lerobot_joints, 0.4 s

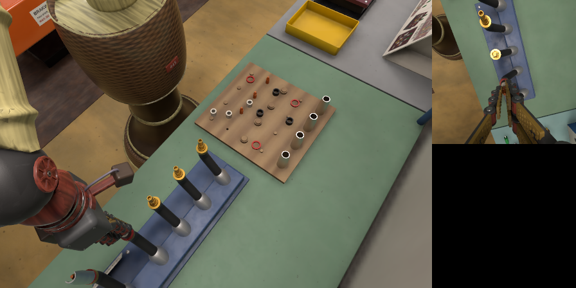R joints 45 27 26 73 0 54 62, 500 -477 198, -1 0 -100, 96 -29 -1, 6. Torso joints 266. Camera 720 -423 711, -29 33 -90, 82 58 -5
{"j1.pos": 45.3, "j2.pos": 27.0, "j3.pos": 25.6, "j4.pos": 73.1, "j5.pos": -0.3, "j6.pos": 54.2, "j7.pos": 61.7, "grip.pos": 5, "t1.pos": 265.8}

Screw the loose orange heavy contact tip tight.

{"j1.pos": 45.2, "j2.pos": 27.0, "j3.pos": 25.6, "j4.pos": 73.2, "j5.pos": -0.1, "j6.pos": 54.1, "j7.pos": 112.9, "grip.pos": 0, "t1.pos": 265.8}
